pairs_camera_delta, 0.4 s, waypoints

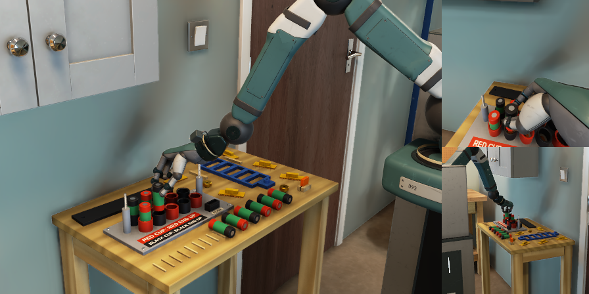R -145 97 1218, -49 87 -5, -62 -30 73, 10, tips 15 29 124, 15 64 125, 7 44 63. Base. Camera 628, 2 -93 -35

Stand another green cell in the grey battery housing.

position x=-1 y=+3 z=+4 rotation rx=-1.1 ry=+1.0 rz=+0.8 grip=-10 thumb thumb_x=+1 thumb_y=+15 thumb_z=-4 index index_x=+2 index_y=-14 index_z=-4 middle middle_x=+0 middle_y=+0 middle_z=+0 | base forward=+0 left=+0 turn_left=+0.0
